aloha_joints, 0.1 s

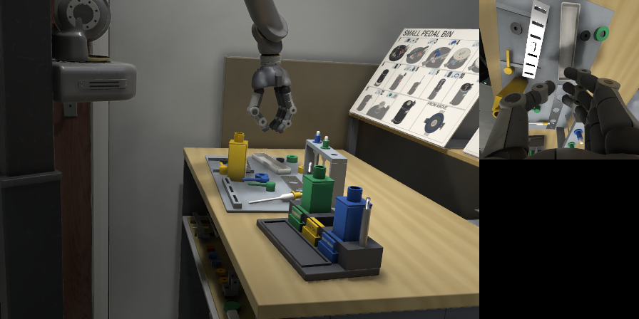R joints 22 39 19 105 -34 40 23, 617 -70 973, 9 -4 -100, 93 -35 10, 13, tips 0 -19 174, 30 17 177, 0 17 177, -30 17 177. Torso joints 866. Base. Camera -450 -1146 1234, 64 73 -24, 76 -65 6
[0.377, 0.676, 0.334, 1.840, -0.599, 0.697, 0.400, 0.09, 0.000, -0.019, 0.174, 0.030, 0.017, 0.177, 0.000, 0.017, 0.177, -0.030, 0.017, 0.177, 0.866, 0.000, 0.000, 0.000]

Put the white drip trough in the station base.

[0.272, 0.757, 0.300, 1.777, -0.616, 0.664, 0.492, 0.13, 0.000, -0.023, 0.176, 0.030, 0.020, 0.178, 0.000, 0.020, 0.178, -0.030, 0.020, 0.178, 0.866, 0.000, 0.000, 0.000]
